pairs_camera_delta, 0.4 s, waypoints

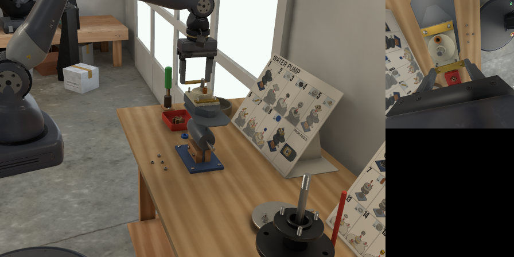R 8 -152 1340, -6 90 43, -93 11 -36, 71. Base. Camera 700, 4 -90 -43

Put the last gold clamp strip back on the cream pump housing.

position x=+9 y=+5 z=+3 rotation rx=-0.2 ry=+3.4 rz=+1.3 grip=-10 | base forward=+0 left=+0 turn_left=+0.0
